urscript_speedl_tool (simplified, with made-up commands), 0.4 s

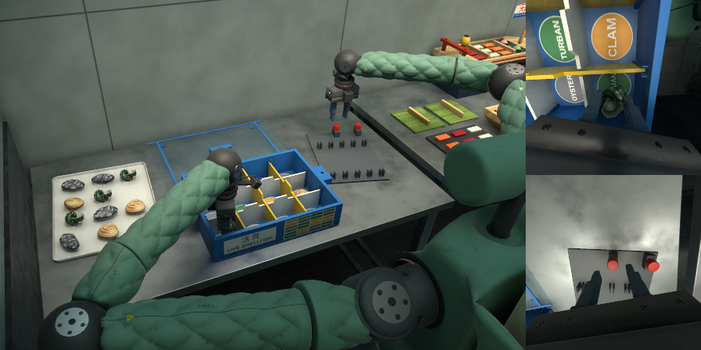R 309 837 1450, 0 100 0, 91 0 41, 44. L -70 864 880, 0 100 0, 14 0 -99, 37. Base. Camera 929, 2 61 79, 100 -4 0

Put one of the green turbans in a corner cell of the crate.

right: speedl(in_tool([0.000, 0.000, 0.000, 0.00, 0.00, 0.00]), a=5)
right: rq_move(154)
left: speedl(in_tool([0.001, 0.000, 0.084, 0.00, 0.00, 0.00]), a=5)
left: rq_move(175)
set_base([0.000, 0.000, 0.000])
